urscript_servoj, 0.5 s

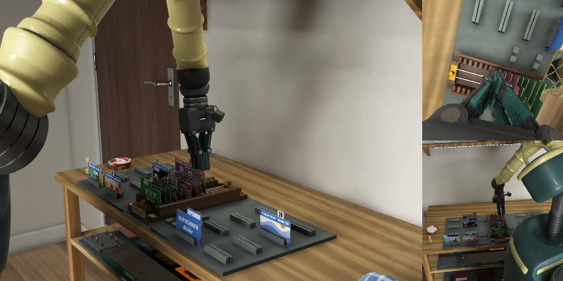R joints 140 7 15 109 -32 -40 -36, 699 -164 124, -4 -10 -99, -93 36 0, 0. Torso joints 603. Camera -486 -1029 541, 80 56 -24, 57 -82 -2
servoj([2.4458, 0.1201, 0.2583, 1.9015, -0.5511, -0.7039, -0.6267])
rq_move(254)
set_torso([0.603])

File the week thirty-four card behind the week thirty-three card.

servoj([2.4252, 0.1803, 0.2501, 1.9353, -0.5662, -0.6026, -0.6475])
rq_move(255)
